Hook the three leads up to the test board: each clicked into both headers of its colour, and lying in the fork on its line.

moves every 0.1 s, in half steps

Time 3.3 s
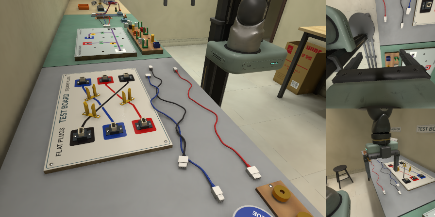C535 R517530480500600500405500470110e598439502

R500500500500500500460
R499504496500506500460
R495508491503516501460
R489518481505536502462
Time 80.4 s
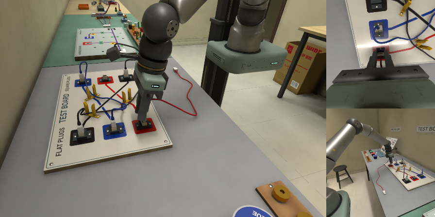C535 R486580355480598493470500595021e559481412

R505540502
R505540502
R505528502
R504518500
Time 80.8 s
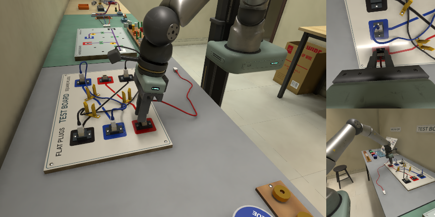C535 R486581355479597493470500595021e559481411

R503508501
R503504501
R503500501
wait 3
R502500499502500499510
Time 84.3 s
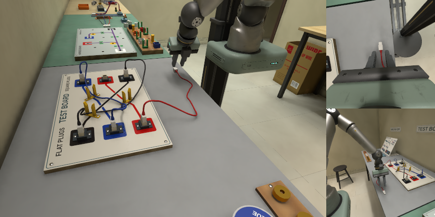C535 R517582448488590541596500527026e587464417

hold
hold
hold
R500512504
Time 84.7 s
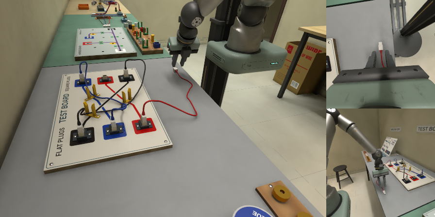C535 R517582448489591541596500527026e587464417

R497524510
R495532515
R496534517
R496528512
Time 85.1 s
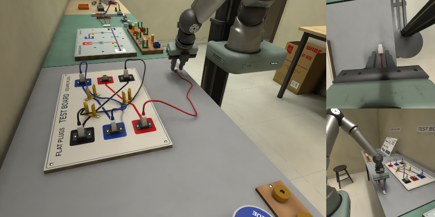C535 R516588451489590541596500527026e581467415

R498518507
R500508504
hold
hold
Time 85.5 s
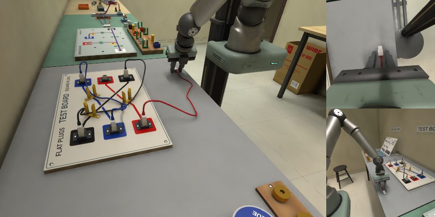C535 R516590452489591541596500527026e580468415

R500502500500500500487
hold
hold
hold
R500498500500498500500
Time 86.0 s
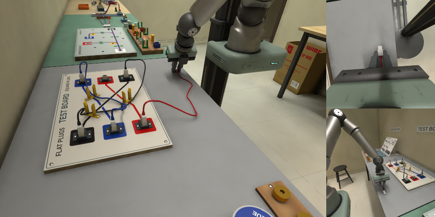C535 R516590452489591541596500527015e579468415

R499490498499496498500
R494476485498490490500
R487464466497478480500
R481466445494462466500
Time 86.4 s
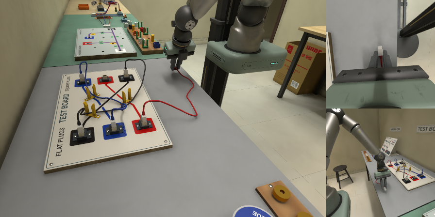C535 R514585447494592538591490539015e579464418

R477478427492448456500
R471488417488440451500
R471496412483436449500
R471500412479436450500
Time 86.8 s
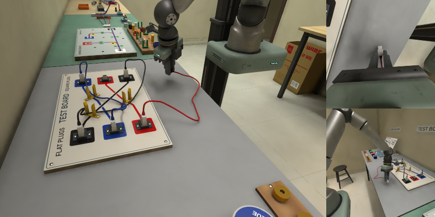C535 R508582429513595529556468577015e566463425

R473502416478438453500
R474500414474440454500
R473502412468440454500
R472502414465440458500
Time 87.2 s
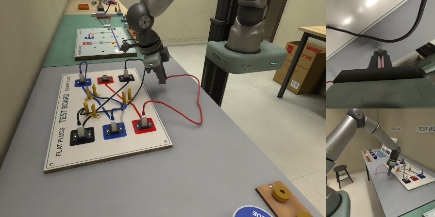C535 R502582410534592521504477597015e549471426

R474504420464442460500
R479504433468454467500
R486506456479470478500
R493504475488484490500
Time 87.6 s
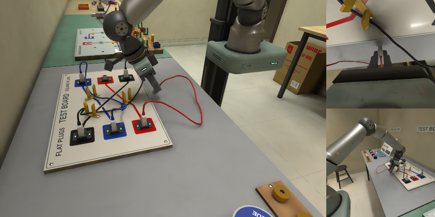C535 R498583397547587516471499596015e536483427

R498502490494494496500
hold
hold
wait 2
R500502500
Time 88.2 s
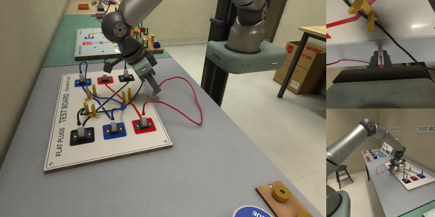C535 R497583397548586515470500595015e535484427

R495508498501500502500
R492514496500500504500
R488516496496500512500
R485512495493500522500
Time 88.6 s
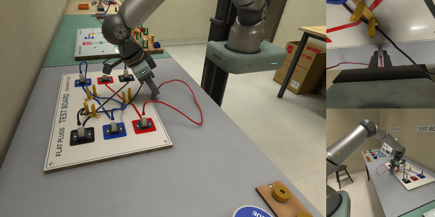C535 R496586396544589514470500595015e535484426

R488506496490500531500
R488504496487500539500
R488500496486500542500
R490498497486500542500
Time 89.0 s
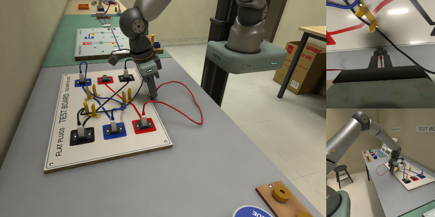C535 R494587395520598506470500595015e544474427

R492498496486500542497
R492498496486500542500
R490498497487500539500
R490496497490500536500
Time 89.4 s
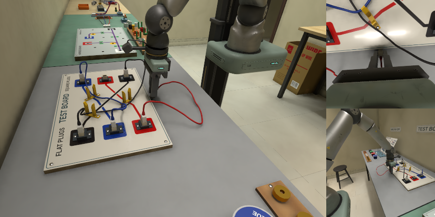C535 R493587395490599496470501595015e555465429

R485494495492500524500
R480492493496500512500
R478494493
R483498496
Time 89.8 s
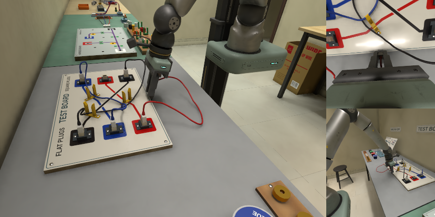C535 R490585394479598493470500595015e558463429

hold
hold
hold
hold
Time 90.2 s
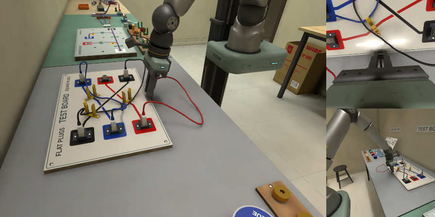C535 R490585394480598493470500595014e557464429

R496492500499500503493
R496482501499500503493
R493460505501500502493
R488442509
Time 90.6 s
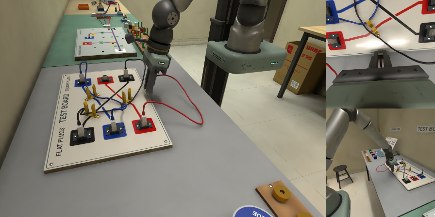C535 R489581394478597493470500595014e559461431

R473440519
R451448529
R433470538
R421488545
